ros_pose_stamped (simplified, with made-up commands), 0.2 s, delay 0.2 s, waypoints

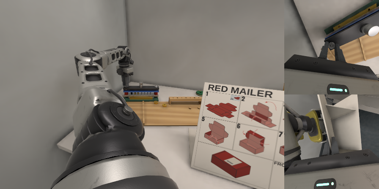R 242 -111 174, -46 35 -81, 87 0 -49, 3. L 146 754 119, 0 0 -100, 53 -85 0, 21. Base. Head 74 29. Camera 66 87 405, 25 84 -48, 96 -28 0
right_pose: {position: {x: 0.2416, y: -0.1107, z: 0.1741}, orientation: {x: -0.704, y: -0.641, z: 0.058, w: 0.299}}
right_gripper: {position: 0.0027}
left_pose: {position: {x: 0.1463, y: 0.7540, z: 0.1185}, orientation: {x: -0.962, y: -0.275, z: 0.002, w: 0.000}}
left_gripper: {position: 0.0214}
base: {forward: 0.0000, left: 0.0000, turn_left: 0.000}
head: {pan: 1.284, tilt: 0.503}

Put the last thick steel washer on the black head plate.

right_pose: {position: {x: 0.2417, y: -0.1106, z: 0.1758}, orientation: {x: -0.699, y: -0.645, z: 0.063, w: 0.300}}
right_gripper: {position: 0.0000}
left_pose: {position: {x: 0.1462, y: 0.7541, z: 0.1110}, orientation: {x: -0.963, y: -0.271, z: 0.001, w: 0.000}}
left_gripper: {position: 0.0000}
